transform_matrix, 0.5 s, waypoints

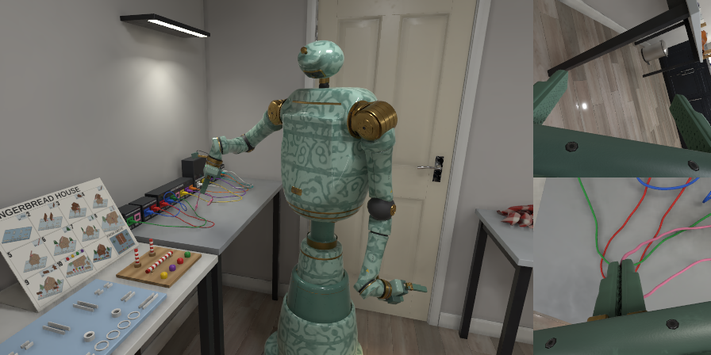R 361 -368 1011, 35 -15 -93, -36 -93 1, 2. L -166 320 691, -90 31 -32, -2 69 72, 110. Base. Camera 906 910 1437, -55 -80 -26, -83 56 1
right matrix: 0.864 -0.364 0.347 0.361 -0.332 -0.931 -0.150 -0.368 0.378 0.015 -0.926 1.011; gripper: 0.002
left matrix: -0.443 -0.017 -0.897 -0.166 -0.651 0.693 0.308 0.320 0.616 0.720 -0.318 0.691; gripper: 0.110
base: 0.000 0.000 0.000

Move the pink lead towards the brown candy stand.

right matrix: 0.904 -0.358 0.235 0.400 -0.348 -0.934 -0.085 -0.276 0.250 -0.005 -0.968 0.932; gripper: 0.000
left matrix: -0.443 -0.017 -0.896 -0.166 -0.651 0.693 0.309 0.320 0.616 0.720 -0.318 0.691
base: 0.000 0.000 0.001
